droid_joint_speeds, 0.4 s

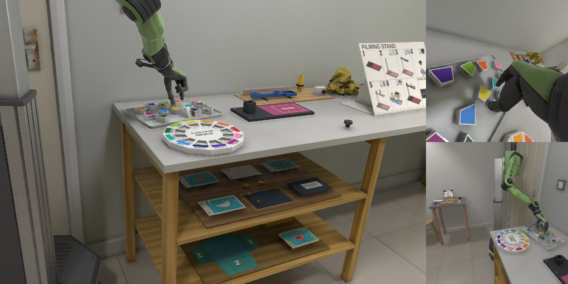R joints -31 48 87 -40 63, 280 -542 67, -11 -19 -98, 81 -59 2, 28, tips 15 17 124, 15 76 126, 6 44 74, -10 40 66. Torso joints 873. Base. Camera -1179 -488 488, 92 -13 -38, -12 -99 6

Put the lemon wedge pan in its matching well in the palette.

[0.08, -0.09, -0.03, 0.00, -0.19, 0.71, 0.000, 0.000, 0.000, 0.000, 0.000, 0.000, 0.000, 0.000, 0.000, 0.000, 0.000, 0.000, 0.000, 0.000, 0.000, 0.000]
